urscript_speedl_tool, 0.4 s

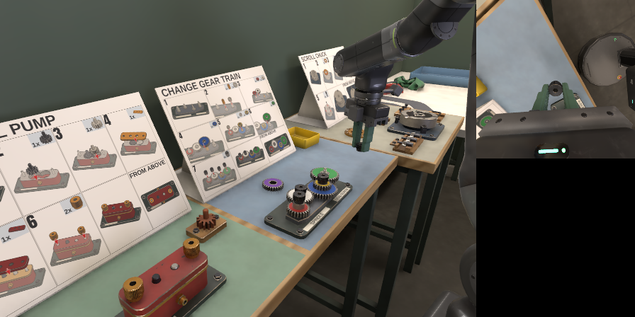R 333 350 840, 0 100 0, 41 0 -91, 26. Camera 442, 0 42 91, 100 1 0

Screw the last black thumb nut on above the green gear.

speedl(in_tool([-0.174, 0.046, -0.002, 0.00, 0.00, -1.80]), a=5)
rq_move(255)
